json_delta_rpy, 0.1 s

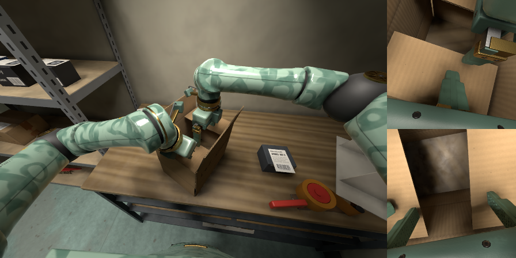R 460 -23 228, 2 -1 -100, 88 -48 2, 110. L 385 43 230, 45 -24 -86, -47 -88 -1, 0. Base. Head 3 45. Camera 126 5 577, 71 4 -71, 5 -100 0

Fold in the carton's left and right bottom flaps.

{"right": {"position": {"x": 0.6, "y": 0.5, "z": -5.6}}, "left": {"position": {"x": 0.2, "y": 1.5, "z": 8.3}, "rotation": {"roll": 0.0, "pitch": 0.6, "yaw": 0.1}}}
